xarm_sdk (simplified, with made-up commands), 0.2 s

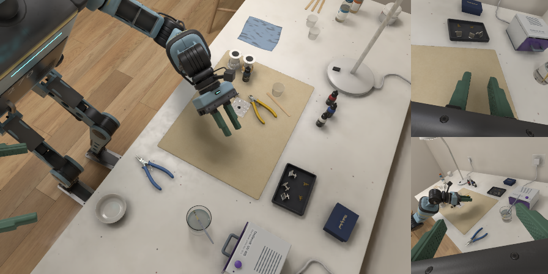R 479 -269 1095, 59 74 -32, 76 -64 -8, 110. L 671 142 836, 76 -32 -56, -32 -94 10, 28. Camera 809 -292 1575, -22 44 -87, 87 49 3
right.set_servo_cartesian([479.3, -268.6, 1095.2, -165.5, -71.0, 36.2])
right.set_gripper_position(850)
left.set_servo_cartesian([671.0, 142.4, 835.9, 169.4, -55.4, -10.1])
left.set_gripper_position(214)

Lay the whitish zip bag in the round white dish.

left.set_servo_cartesian([645.2, 189.1, 823.4, 173.0, -49.3, -8.9])
